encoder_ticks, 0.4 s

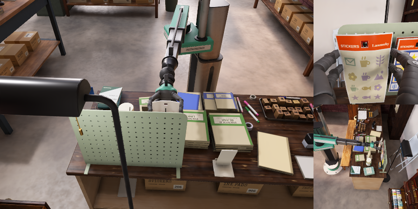R joints -68 130 146 68 -7 22, 406 935 262, 28 96 -4, 96 -28 -1, 100, tips 18 -60 147, 18 57 147, -18 57 147, -18 -58 147. Torso joints 738. Camera 580 1567 888, -16 -73 -67, -98 22 0
1279,130,146,2819,1970,2303,100,18,-60,147,18,57,147,-18,57,147,-18,-58,147,738

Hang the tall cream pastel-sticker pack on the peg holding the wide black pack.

1274,138,153,2635,1974,2489,99,18,-59,147,18,55,147,-18,56,147,-18,-55,147,736
